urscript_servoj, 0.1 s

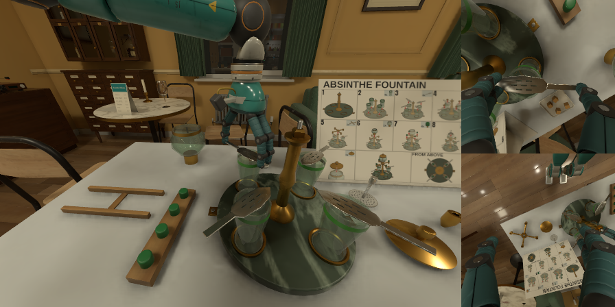R joints 107 83 -50 112 122 -115 -27, 350 -266 459, 0 0 -100, 0 100 0, 126, tips 0 -75 146, 12 74 147, -12 74 147. L joints 87 51 -78 93 -94 80 125, 498 150 128, 0 0 -100, 42 91 0, 119, tips 0 70 145, 12 -66 147, -12 -66 147. Torso joints 467. Base. Head 25 30. Camera 189 38 301, 79 37 -50, 42 -91 0
servoj([1.8679, 1.4547, -0.8771, 1.9539, 2.1307, -2.0063, -0.4625]) # right
rq_move(0) # right
set_thumb([0.000, -0.075, 0.146]) # right
set_index([0.012, 0.074, 0.147]) # right
set_middle([-0.012, 0.074, 0.147]) # right
servoj([1.5234, 0.8963, -1.3536, 1.6264, -1.6337, 1.3981, 2.1888]) # left
rq_move(15) # left
set_thumb([0.000, 0.070, 0.145]) # left
set_index([0.012, -0.066, 0.147]) # left
set_middle([-0.012, -0.066, 0.147]) # left
set_torso([0.467])
set_base([0.000, 0.000, 0.0000])
set_head([0.4362, 0.5231])

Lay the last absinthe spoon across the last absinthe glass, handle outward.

servoj([1.5386, 0.9058, -1.3447, 1.6355, -1.6190, 1.4143, 2.1908]) # left
rq_move(3) # left
set_thumb([0.000, 0.073, 0.145]) # left
set_index([0.012, -0.070, 0.147]) # left
set_middle([-0.012, -0.070, 0.147]) # left
set_base([0.000, 0.000, -0.0001])
